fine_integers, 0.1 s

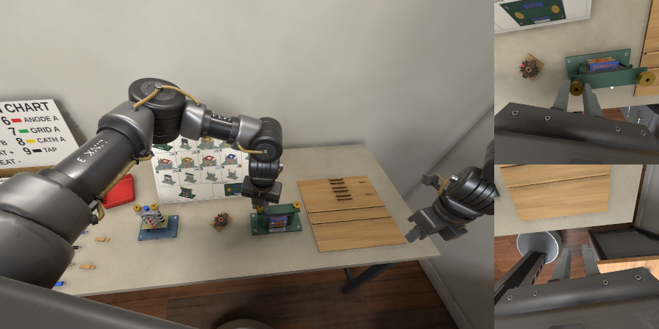R 451 -369 191, 0 0 -100, 41 -91 0, 22. L 497 49 125, 2 0 -100, -5 -100 -1, 24. Base. Camera 128 16 739, 65 13 -74, 20 -98 0
45074,-36927,19141,-30704,-6647,36,2197,49731,4903,12485,-31351,855,-378,2432,0,0,0

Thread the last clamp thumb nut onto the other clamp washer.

45068,-36949,19130,-30701,-6645,33,2197,49770,4790,12370,-31353,863,-349,988,-2,0,4
